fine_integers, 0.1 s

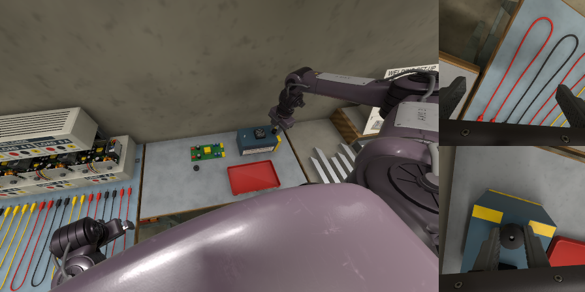R 451 -468 119, 0 0 -100, -99 -13 0, 27. L 278 289 132, 10 15 -98, -18 97 13, 110. Base. Camera 117 -29 747, 49 -21 -85, -39 -92 0
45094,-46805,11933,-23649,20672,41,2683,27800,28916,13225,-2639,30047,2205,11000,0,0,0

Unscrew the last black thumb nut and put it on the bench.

45106,-46856,11917,-27800,14568,-66,1704,27829,28898,13224,-2640,30056,2201,11000,4,-3,3
